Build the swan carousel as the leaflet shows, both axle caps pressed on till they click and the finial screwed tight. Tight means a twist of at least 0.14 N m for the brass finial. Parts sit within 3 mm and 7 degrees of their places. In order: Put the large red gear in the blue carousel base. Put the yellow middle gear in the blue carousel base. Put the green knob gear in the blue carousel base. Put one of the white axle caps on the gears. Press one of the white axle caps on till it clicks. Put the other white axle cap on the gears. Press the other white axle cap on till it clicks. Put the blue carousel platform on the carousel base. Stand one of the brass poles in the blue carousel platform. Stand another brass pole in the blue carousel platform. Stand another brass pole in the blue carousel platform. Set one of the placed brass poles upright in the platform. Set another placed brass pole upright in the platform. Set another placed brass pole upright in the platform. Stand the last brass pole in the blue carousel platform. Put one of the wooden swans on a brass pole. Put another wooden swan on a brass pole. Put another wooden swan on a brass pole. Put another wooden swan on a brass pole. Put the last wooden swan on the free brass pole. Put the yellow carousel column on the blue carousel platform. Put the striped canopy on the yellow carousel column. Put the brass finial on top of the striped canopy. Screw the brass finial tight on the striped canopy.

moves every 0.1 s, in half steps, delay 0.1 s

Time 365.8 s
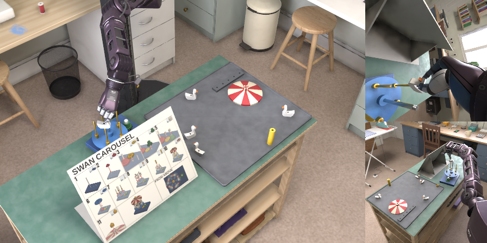C547 R432797525463593500497498400005t513526605i513550606m505537556r492535550l482534545e436744614

R503514504
R503508504
hold
hold
hold
R501516504
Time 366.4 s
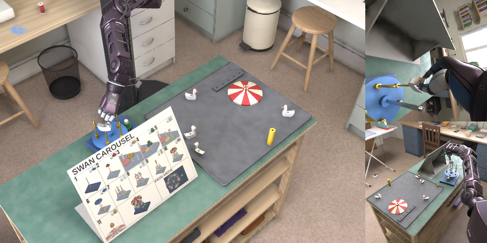C547 R432800525463593500497498400005t513526605i513550606m505537556r492535550l482534545e436745614

R501534504
R503548504
R504554501
R502552502
R503546504500502500500
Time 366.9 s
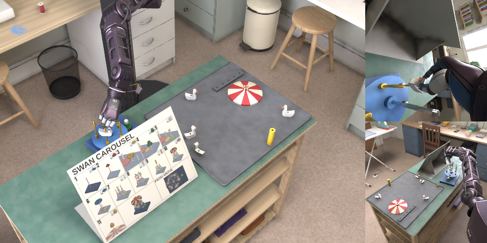C547 R432809525463593500497498400005t513526605i513550606m505537556r492535550l482534545e437749613

R501534504
R501524504500504500500
R500512502
hold
hold
